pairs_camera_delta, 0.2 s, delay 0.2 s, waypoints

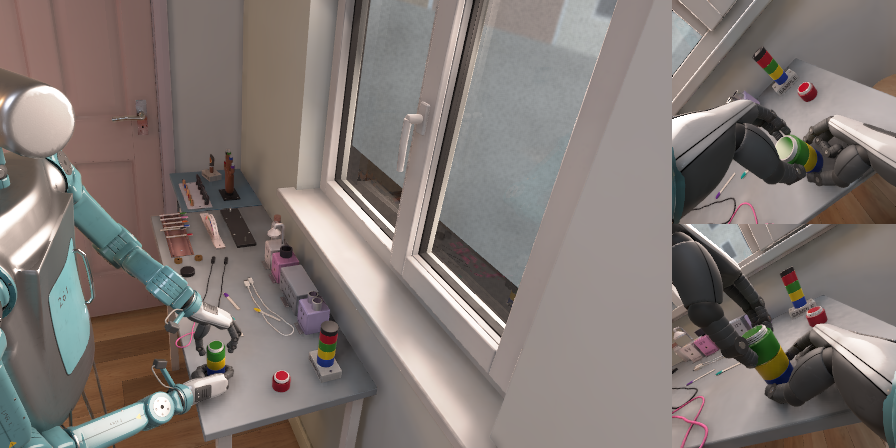R -300 361 1282, -9 -13 99, 99 6 10, 24, tips 15 20 124, 15 73 125, 6 45 63. L -292 304 1255, -10 87 48, -93 9 -37, 51, tips 16 -13 124, 24 -79 125, 6 -80 126. Base. Camera 980, 11 -87 -49

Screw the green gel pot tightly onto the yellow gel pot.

R: position x=+0 y=+1 z=+1 rotation rx=+0.0 ry=-0.1 rz=-0.5 grip=-14 thumb thumb_x=+1 thumb_y=+28 thumb_z=-8 index index_x=+3 index_y=-26 index_z=-8 middle middle_x=+0 middle_y=+0 middle_z=+0 | L: position x=-1 y=+1 z=-1 rotation rx=+4.0 ry=-24.9 rz=-13.6 grip=+1 thumb thumb_x=+0 thumb_y=+0 thumb_z=+0 middle middle_x=+0 middle_y=+0 middle_z=+0 | base forward=-1 left=+0 turn_left=+0.0
